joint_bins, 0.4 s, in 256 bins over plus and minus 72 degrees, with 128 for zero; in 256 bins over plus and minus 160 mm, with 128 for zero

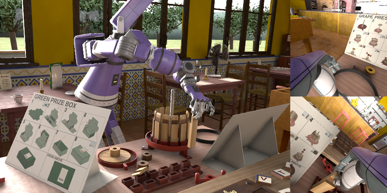R joints 118 20 -117 70 66 -68 82, 652 -154 246, -5 -13 -99, 92 -40 0, 2, tips 15 38 124, 24 54 126, 6 55 125, -10 36 61. L joints 66 74 -81 107 14 -28 121, 502 297 133, 29 -50 -82, -87 -50 0, 68, tips 15 -5 125, 24 -88 125, 6 -88 125, -10 -41 65. Torso joints 475. Base. Camera 1192 -1328 616, -56 80 -22, 82 58 3

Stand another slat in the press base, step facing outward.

124 101 133 113 135 103 155 0 128 128 128 128 128 128 128 128 128 128 128 128 128 128 128 128 128 128 128 182 128 128 128 128 128 128 128 128 128 128 128 128 129 128 128 128
